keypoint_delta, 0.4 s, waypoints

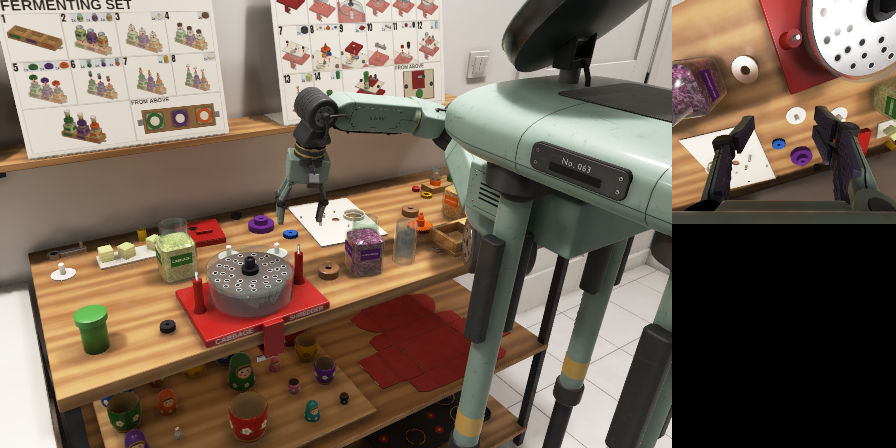R -64 496 1059, -14 98 13, -97 -11 -21, 74. Base. Camera 632, 1 44 90, 100 -3 0

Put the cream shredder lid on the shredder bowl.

R561530643517500456513506513 B500500500
